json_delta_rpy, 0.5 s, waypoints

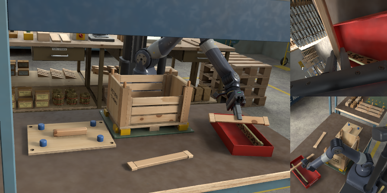R 616 257 107, 78 -22 -59, -57 15 -81, 11. Base. Camera 1649 -642 635, -87 36 -34, 35 93 10

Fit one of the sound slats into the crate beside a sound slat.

{"arm": {"position": {"x": -55.9, "y": -122.5, "z": 135.3}, "rotation": {"roll": 4.5, "pitch": 18.5, "yaw": 6.1}, "grip": 0.00}, "base": {"forward": 0.0, "left": -0.1, "turn_left": 0.0}}
